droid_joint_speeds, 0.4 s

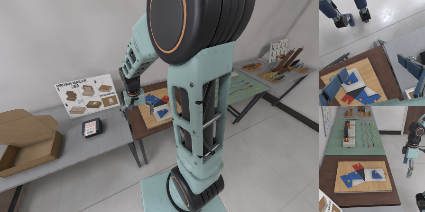R joints -13 14 6 118 -2 48 20, 414 125 244, 0 0 -100, 0 100 0, 138. Torso joints 383. Base. Camera -3 114 752, 67 -18 -72, -26 -96 0

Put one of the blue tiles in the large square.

[0.00, 0.02, 0.00, -0.02, 0.00, 0.01, -0.01, 0.00, 0.000, 0.030, 0.000, 0.000]
